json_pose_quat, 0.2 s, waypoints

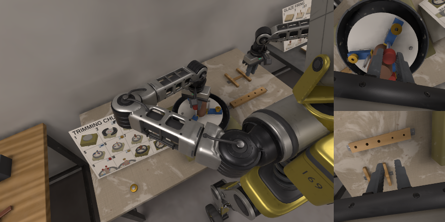R 441 -244 222, 0 0 -100, 0 100 0, 22. L 372 130 255, 0 0 -100, 74 67 0, 25. Base. Camera -45 385 895, 57 -16 -80, -42 -90 -12
{"right": {"position": [0.441, -0.244, 0.222], "rotation": [0.000, -0.002, 1.000, -0.002], "gripper": 0.022}, "left": {"position": [0.372, 0.130, 0.255], "rotation": [0.001, -0.405, -0.914, -0.001], "gripper": 0.025}, "base": [0.000, 0.000, 0.000]}

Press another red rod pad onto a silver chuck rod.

{"left": {"position": [0.374, 0.126, 0.244], "rotation": [0.000, -0.409, -0.913, -0.001], "gripper": 0.015}}
